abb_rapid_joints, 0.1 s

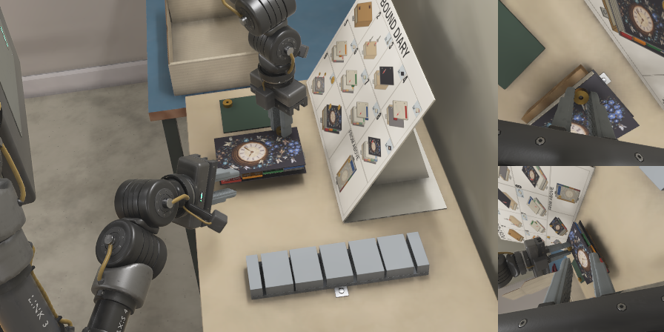R joints 5 27 -50 132 5 -59 -74, 425 -57 141, 70 50 -52, -35 -40 -85, 25. L joints 90 7 -128 75 -53 10 6, 573 133 66, 0 1 -100, 44 -90 -1, 19. Torso joints 836. Base. Camera 279 -1019 1100, 14 71 -69, 96 -27 -9
T_ROB_R: MoveAbsJ [5.4,27.3,-50.3,131.9,4.8,-58.8,-74.3], vmax, fine, tool0;
T_ROB_R: g_MoveTo 24.9;
T_ROB_L: MoveAbsJ [90.2,7.3,-128.0,74.5,-53.5,9.7,6.3], vmax, fine, tool0;
T_ROB_L: g_MoveTo 18.9;
Set_torso [836.2];
Set_base [0.0,0.0,0.0];

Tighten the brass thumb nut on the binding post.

T_ROB_R: MoveAbsJ [5.9,27.4,-50.4,132.3,4.3,-59.4,-73.5], vmax, fine, tool0;
T_ROB_L: MoveAbsJ [90.9,7.2,-129.0,75.1,-52.2,10.3,-21.4], vmax, fine, tool0;
T_ROB_L: g_MoveTo 0.0;
Set_torso [832.7];
Set_base [0.1,0.0,0.0];
